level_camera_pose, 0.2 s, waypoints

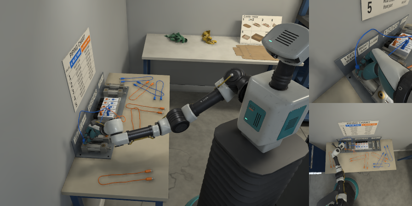R -348 928 862, -58 76 -28, -45 -1 89, 1, tips 16 35 124, 16 57 125, 6 45 63, -10 43 56, -22 42 51. Base. Camera 1864, 1 61 79, 100 -2 0
R413732465442576472455499589001t500500500i500500500m500500500r500500500l500500500 B500500500

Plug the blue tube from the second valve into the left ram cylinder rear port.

R413733465442576472455499589000t501521492i503480491m500500501
